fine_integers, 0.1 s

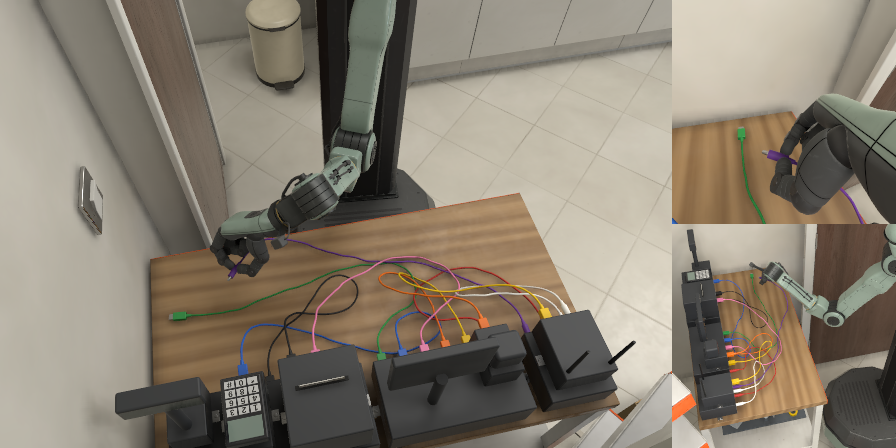R 576 -350 85, 36 -28 -89, -53 -85 4, 0, tips 23 43 128, 25 67 130, 8 54 76, -14 52 67. Base. Camera 1149 -177 1108, -55 4 -84, 9 100 -2
57555,-34988,8517,27881,-7876,6525,0,2266,4276,12788,2541,6676,13048,836,5381,7571,-1367,5159,6733,0,0,0

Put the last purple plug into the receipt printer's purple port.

58573,-31821,9960,28622,-5686,6784,16,2403,5214,12382,2635,5675,12555,838,5306,7631,-1364,5122,6709,-1,0,2
